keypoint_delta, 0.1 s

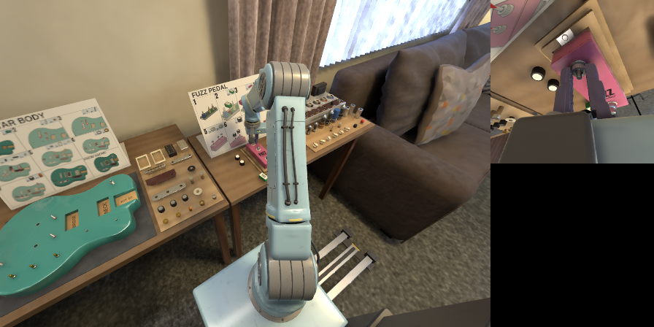R 30 579 680, 0 100 -1, 99 0 17, 15. Camera 1447, 0 73 68, 100 0 0

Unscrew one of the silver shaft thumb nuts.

R504500494517500493479500507
